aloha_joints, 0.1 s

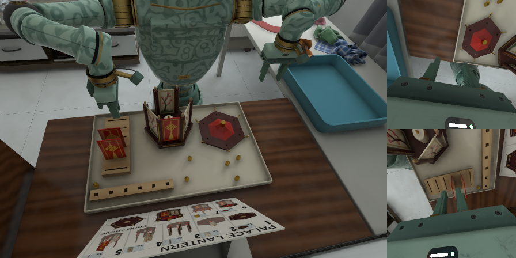R joints 125 54 -97 103 -115 118 -79, 508 -274 231, 0 2 -100, 100 -1 0, 20. L joints 139 57 -108 119 149 -113 92, 438 255 249, 0 1 -100, -9 -100 -1, 52. Torso joints 214. Base. Camera 954 -164 721, -57 17 -80, 20 98 7
[2.434, 0.994, -1.879, 2.082, 2.602, -1.967, 1.599, 0.48, 2.174, 0.938, -1.698, 1.805, -2.008, 2.056, -1.384, 0.18, 0.214, 0.000, 0.000, 0.000]

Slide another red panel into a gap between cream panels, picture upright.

[2.434, 0.995, -1.880, 2.082, 2.602, -1.968, 1.598, 0.48, 2.096, 1.031, -1.731, 1.830, -2.047, 1.966, -1.413, 0.18, 0.214, 0.000, 0.000, 0.000]
